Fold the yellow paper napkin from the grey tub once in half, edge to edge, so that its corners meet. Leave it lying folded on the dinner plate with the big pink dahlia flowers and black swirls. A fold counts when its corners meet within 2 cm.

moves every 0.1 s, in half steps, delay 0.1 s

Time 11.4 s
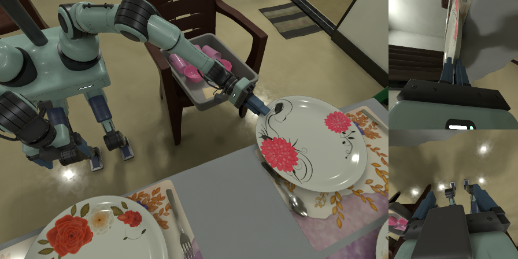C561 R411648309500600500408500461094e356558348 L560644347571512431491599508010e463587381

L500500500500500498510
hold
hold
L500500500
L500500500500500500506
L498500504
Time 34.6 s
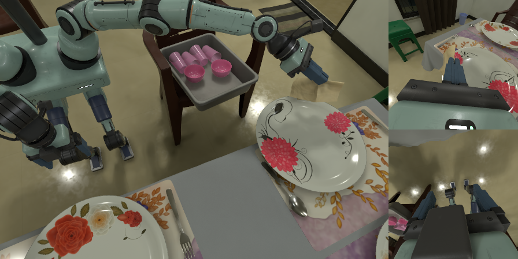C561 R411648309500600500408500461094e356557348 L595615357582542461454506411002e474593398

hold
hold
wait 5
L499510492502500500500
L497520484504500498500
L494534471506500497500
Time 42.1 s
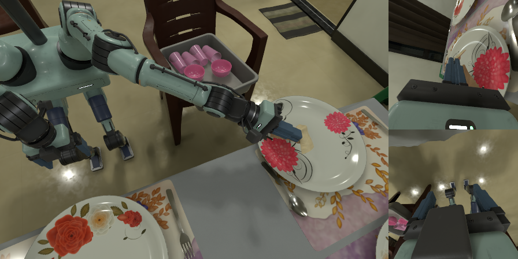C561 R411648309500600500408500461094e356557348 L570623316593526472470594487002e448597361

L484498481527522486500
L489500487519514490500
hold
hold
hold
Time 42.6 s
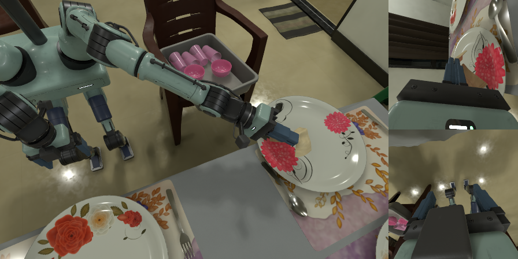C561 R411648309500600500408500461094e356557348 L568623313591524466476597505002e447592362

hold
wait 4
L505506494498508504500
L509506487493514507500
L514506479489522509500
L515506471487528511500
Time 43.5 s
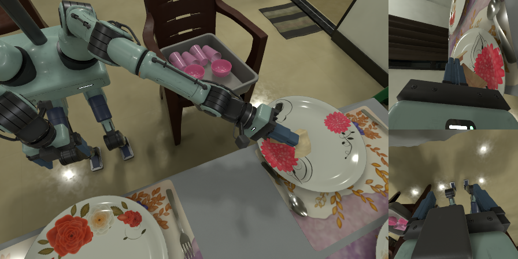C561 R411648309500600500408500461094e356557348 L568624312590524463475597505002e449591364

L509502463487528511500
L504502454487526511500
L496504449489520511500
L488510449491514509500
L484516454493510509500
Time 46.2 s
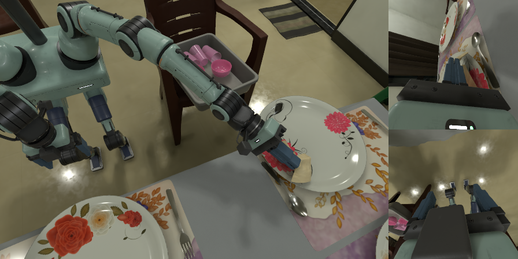C561 R411648309500600500408500461094e356557348 L567628298577529443464593500002e463596376

Le511500515
Le515502517
L500502500500498500500e515504517
L500504498498494502500e511506511
L500508498498486502500e506510503
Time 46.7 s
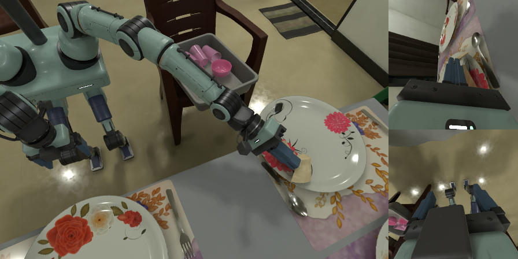C561 R411648309500600500408500461094e356557348 L567628298577529443465594500002e463596376

L500514500495476506500e499516492
L500522502495466508500
L498532502495460512500
L496538502495458516500
L496536504493462515500
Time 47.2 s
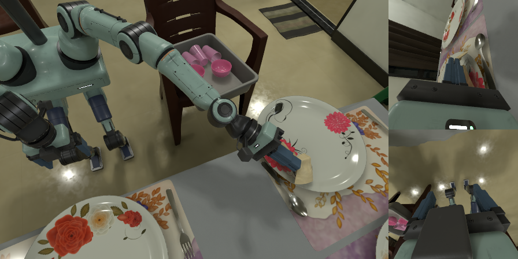C561 R411648309500600500408500461094e356557348 L567629297584526452465593490002e463599375

L498530504491468511500
L497522506491472509500
L497516506494478505500e482574476
L497510506496486504500e487552485
Le493530491
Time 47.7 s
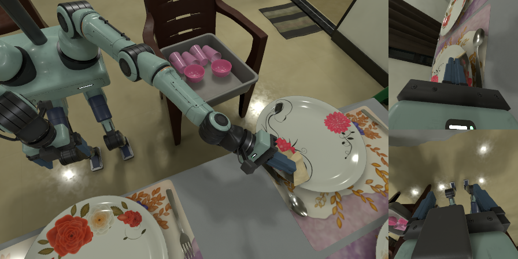C561 R411648309500600500408500461094e356557348 L566633298590531468462590479002e460612369

hold
hold
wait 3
L502480500500502500500e500494502
L506456505502504500500e507458511
L514428521504506498500e516410525
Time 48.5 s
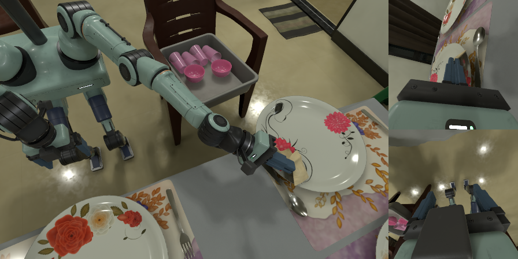C561 R411648309500600500408500461094e356557348 L566634298590531469462590477002e459616368

L524416544508504499500e519388540
L540428576508498499500e522392546
L552450599508490499500
L560470616508484499500
L564482620510482499500
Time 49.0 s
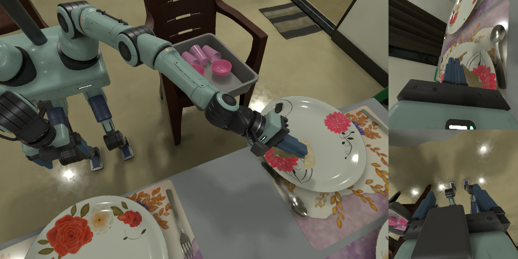C561 R411648309500600500408500461094e356557348 L571621306590531470462591481002e463599374

L566486624508480499500
L563490626508480499500
L563496626506480499500
L561498628504480498500
L559502628504480500500
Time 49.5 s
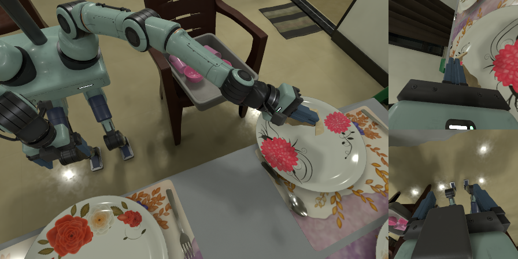C561 R411648309500600500408500461094e356557348 L584618331594531484466592482002e468594384

L557502627502480500500
L557502627502480500500
L557504627502480498500
L556520623504480498500
L550538613504482500500
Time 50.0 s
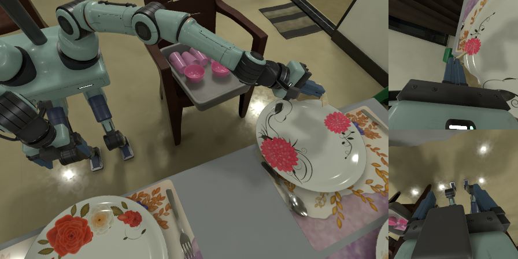C561 R411648309500600500408500461094e356557348 L594619353595531495468593479002e472595391

L540554590502486500500
L529558565500490500500
L517544538
L508526519
hold
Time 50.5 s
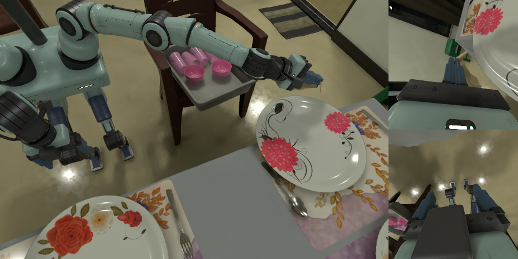C561 R411648309500600500408500461094e356557348 L601627369595531504470593478002e476605395

hold
hold
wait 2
L498498500
L496480504494496503500
L491458509487494509500
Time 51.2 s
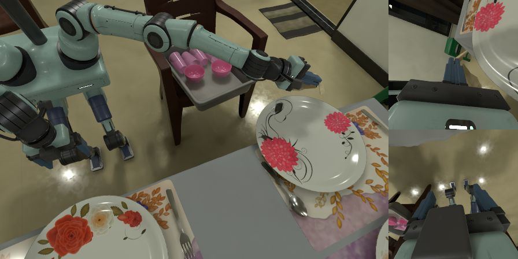C561 R411648309500600500408500461094e356557348 L601628370595531504470593478002e476606396

L473436508477490516500
L451426504468486521500
L421436485464484525500
L394454469462484527500
L375476455464484525500
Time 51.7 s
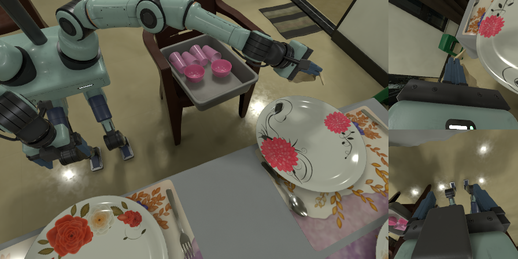C561 R411648309500600500408500461094e356557348 L594617370591542505463584460002e474592398

L368490448466486523500
L364498446468486523500
L364502444468486523500
L362502442468486523500
L363502440468486523500
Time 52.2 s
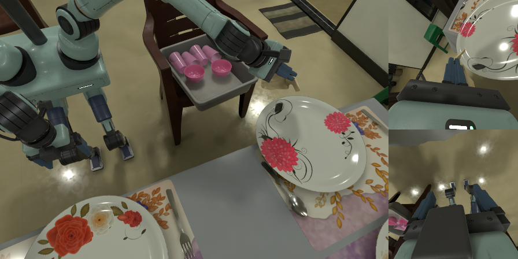C561 R411648309500600500408500461094e356557348 L570615360583555502457567440002e462568400

L363500440468486523500
L363500440468486523500
L365500438468486523500
L365500438470486521500
L365500436470486521500
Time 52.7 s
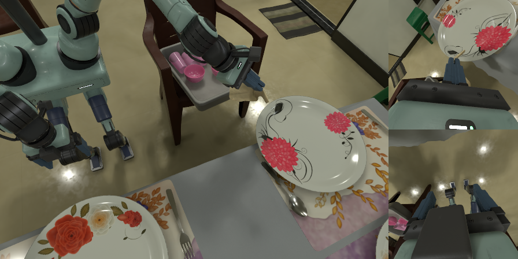C561 R411648309500600500408500461094e356557348 L545615349575566496455547424002e451556403

L363500438468486521500
L363500438468486523500
L363500438468486523500
L365498438468486523500
L367498438470486521500
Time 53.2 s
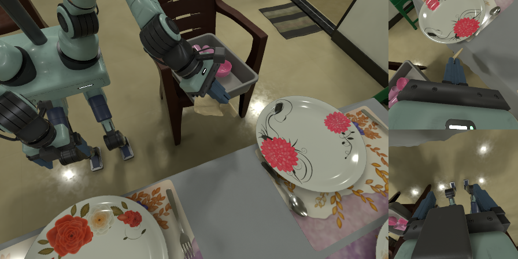C561 R411648309500600500408500461094e356557348 L520615337566574488457524413002e444550405

L382498446472488520500
L401498455479490516500
L436498472485494511500
hold
hold
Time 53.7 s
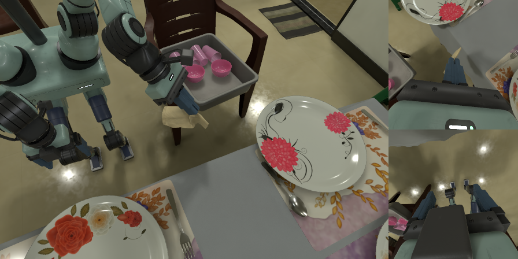C561 R411648309500600500408500461094e356557348 L500614328559579480462506408002e440547407

L496500498
hold
hold
hold
L500500500
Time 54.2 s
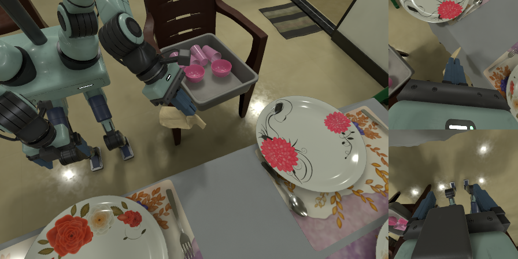C561 R411648309500600500408500461094e356557348 L499614328558579480462505408002e440547407

hold
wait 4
R502502500
R510504501498498496500
R520508500497494492500
R534514501493490487500
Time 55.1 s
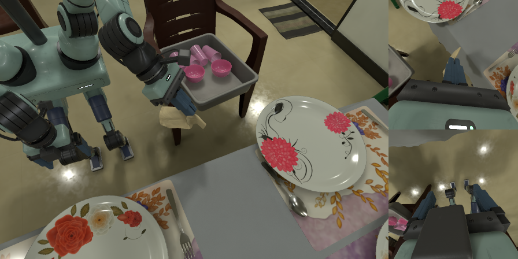C561 R412648309501600500408501461094e356557348 L499614328558579480462505408002e440547407

R546518500490488481500
R560522501486484477500e515504507
R574524502482480472500e517504510
R586526505481478468500e521506512
R596524508477474462500e521506512
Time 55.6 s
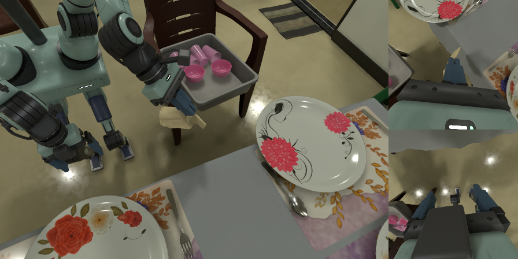C561 R422652310514599493413509452094e358557349 L499614328558579480462505408002e440547407

R603520513474474458500
R609514515470472455500
R611506520468472453500
R612498524466470451500
R610490530464470449500
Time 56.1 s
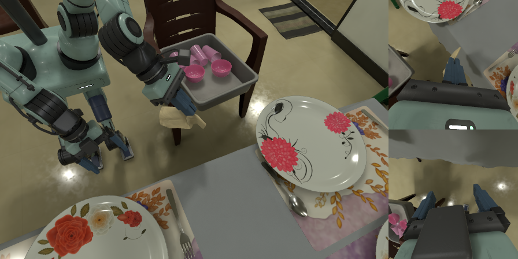C561 R441655312542589481426521436094e362559351 L499614328558579480462505408002e440547407

R605480535460472446500
R597472541458474446500e532510523
R589460544456476446500e530510523
R576454545456478446500e529510519
R564446546456482448500e527512518
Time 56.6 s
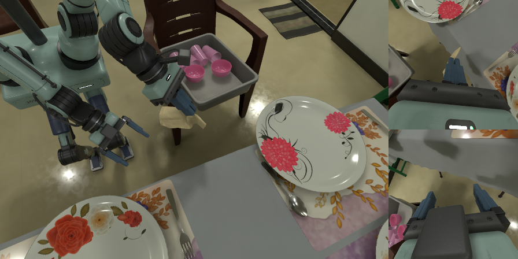C561 R460651319572564472448524418094e368561354 L499614328558579480462505408002e440547407

R552442547456484448500
R540438550458486450500
R528436549460490452500
R516436548462492457500
R506438545463494459500
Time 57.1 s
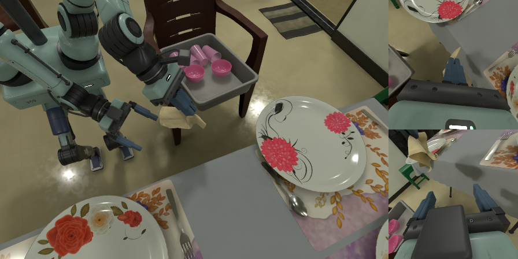C561 R469641328590529468462515409094e373563358 L499614328558579480462505408002e440547407

R500442542467496463500
R495448538471498465500e515510509
R491452535475498470500
R489460529478500476500
R490468523484500481500
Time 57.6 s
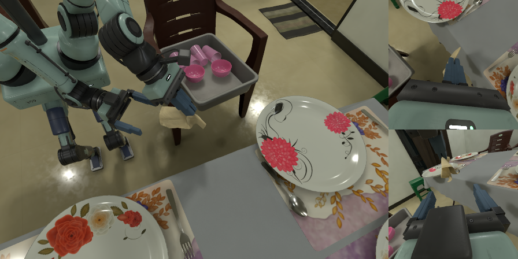C561 R468631335594502467467504406094e376564362 L499614328558579480462505408002e440547407

R492476519487500485500
R495484512
hold
hold
R500500502
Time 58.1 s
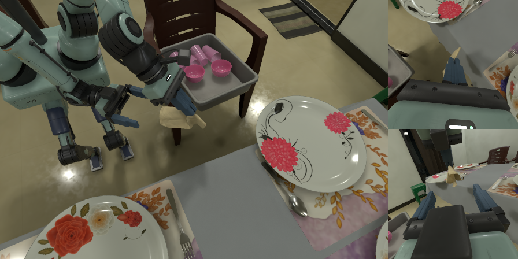C561 R467627338594492467467500406094e377565363 L499614328558579480462505408002e440547407

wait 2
R502498498492500501496
R506496497482500500489
R510492495470502501500
R515490493460502503493
R517488493453502504500
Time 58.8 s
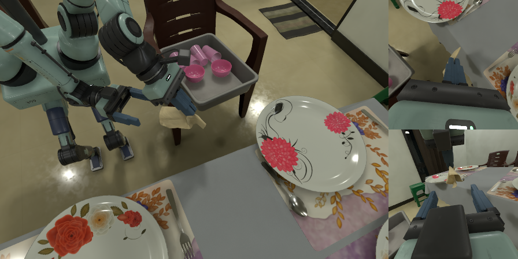C561 R468626338594490467467494406083e378566363 L499614328558579480462505408002e440547407

R519488492449502506492
R519488492449504506500
R519486492448504503493
R519488494449504504500
R519488492448502503493
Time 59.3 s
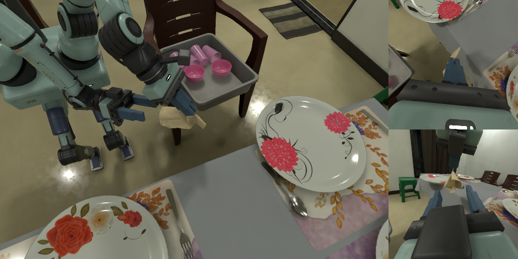C561 R471624337594483470466465413061e382569367 L499614328558579480462505408002e440547407

R519488494449502504500
R521488494449502506496
R527488492455502504500
R537486489464502503500
R554482485476502502500
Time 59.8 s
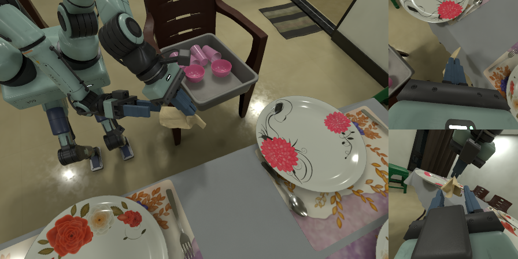C561 R475622335594476476466438430050e386572370 L499614328558579480462505408002e440547407

R568480484e519526510
R568480482
R560484485
R539488489
hold
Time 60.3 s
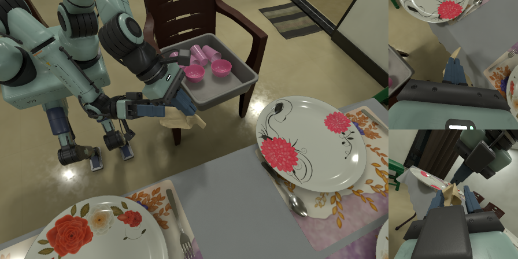C561 R486618332594474478466430437050e389577371 L499614328558579480462505408002e440547407

hold
hold
R502500500
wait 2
R500500500500500500486
hold
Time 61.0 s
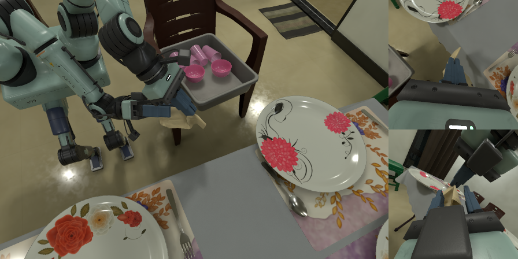C561 R488618332594474477466430437050e390578371 L499614328558579480462505408002e440547407

hold
hold
R500500500500500500486
hold
R500500500500500500490
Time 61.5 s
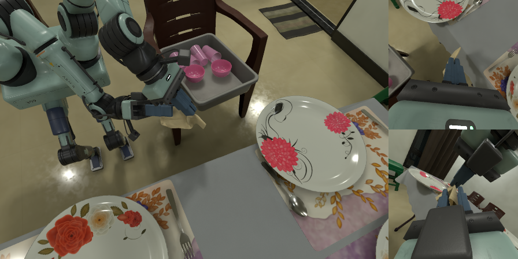C561 R488618332594474477466430437022e390578371 L499614328558579480462505408002e440547407

hold
hold
hold
R500500500500500500497
R500500500500500500497
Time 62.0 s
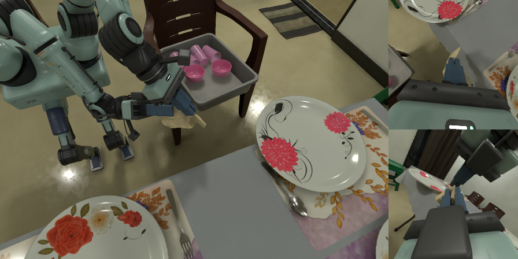C561 R488618332594474477466430437012e390578371 L499614328558579480462505408002e440547407

R502500500500500500497
hold
hold
R500500500
hold
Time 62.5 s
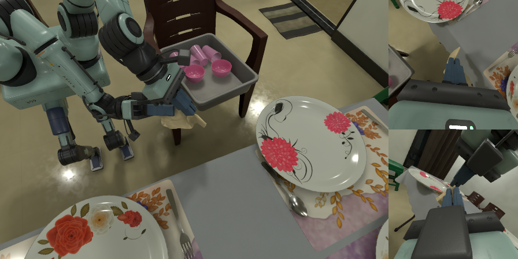C561 R489618332594474477466430437007e390578371 L499614328558579480462505408002e440547407

hold
R500500500500500500505
hold
hold
R500500500500500500497
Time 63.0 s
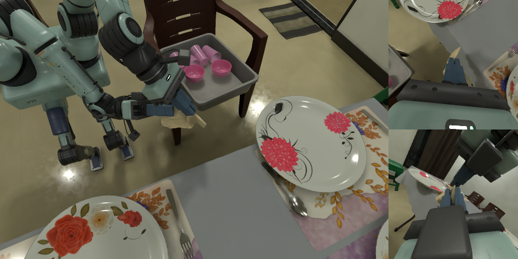C561 R489618332594474477466430437012e390578371 L499614328558579480462505408002e440547407

hold
hold
hold
hold
R500500500500500500495
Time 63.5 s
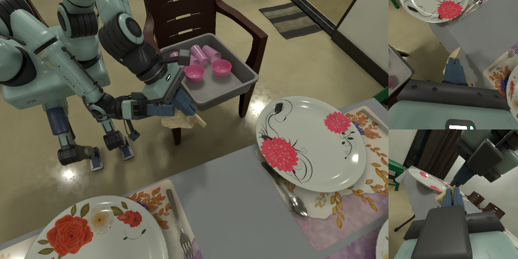C561 R489618332594474478466430437007e390578371 L499614328558579480462505408002e440547407

hold
hold
hold
R500500500502500500500
R500498500510498501500
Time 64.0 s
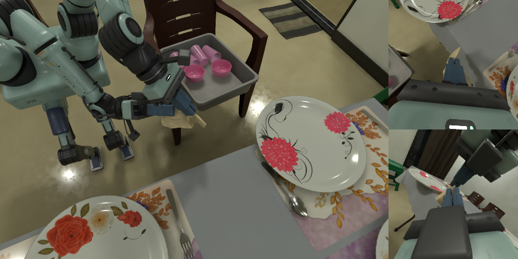C561 R489618332594474478466430437007e390578371 L499614328558579480462505408002e440547407

R500498500520498504500
R498496502532496505500
R498496502542496506500
R498496502548498506500
R498496502552498506500
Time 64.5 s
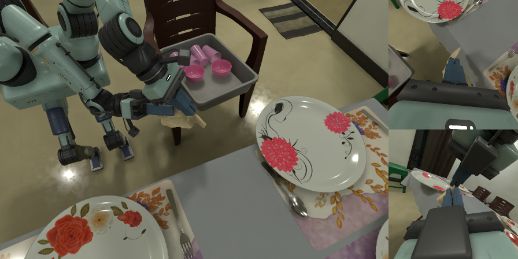C561 R488617332595480475468440426007e388575370 L499614328558579480462505408002e440547407

R498496502553500509500
R498496504553500509500
R500494504554502507500
R500494504554504507500
R500494504554504507500
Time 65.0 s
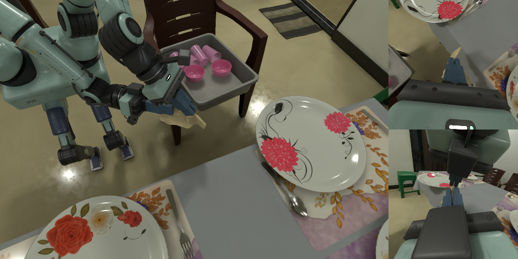C561 R488616332595494471470467410007e382568367 L499614328558579480462505408002e440547407

R500494502551506508500
R498494502548506506500
R500494502544508506500
R500496502538508505500
R500496500530506505500
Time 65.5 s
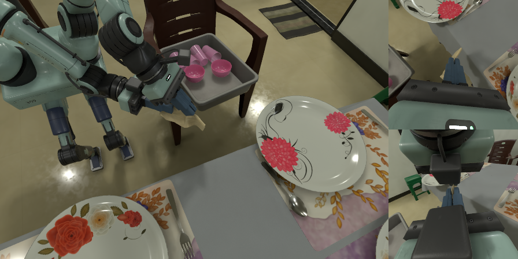C561 R488615333594508467468495406007e377563366 L499614328558579480462505408002e440547407

R500498502520504504500
hold
hold
hold
hold
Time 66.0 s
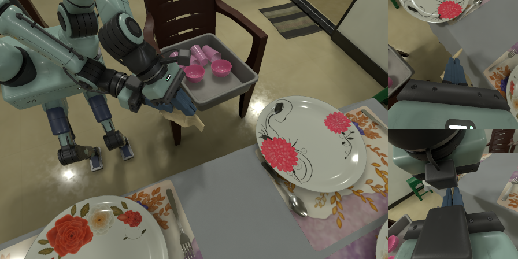C561 R488615333593513466465505406007e375562366 L499614328558579480462505408002e440547407

hold
hold
hold
hold
hold
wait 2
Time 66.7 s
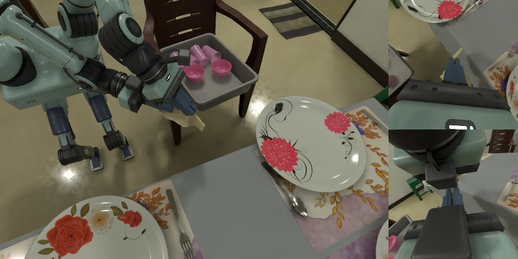C561 R488615333593513466465505406007e375561366 L499614328558579480462505408002e440547407

hold
hold
hold
hold
hold
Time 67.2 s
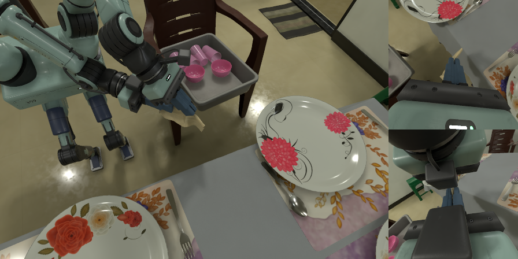C561 R488615333593513466465505406007e375562366 L499614328558579480462505408002e440547407

hold
hold
hold
hold
hold
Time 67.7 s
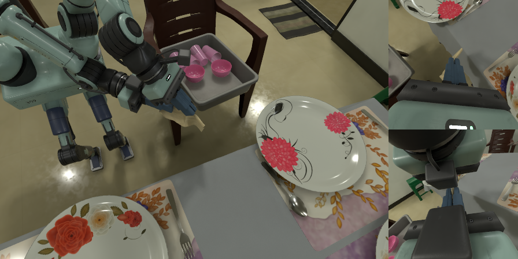C561 R488615333593513466465505406007e375562366 L499614328558579480462505408002e440547407

hold
hold
hold
hold
hold
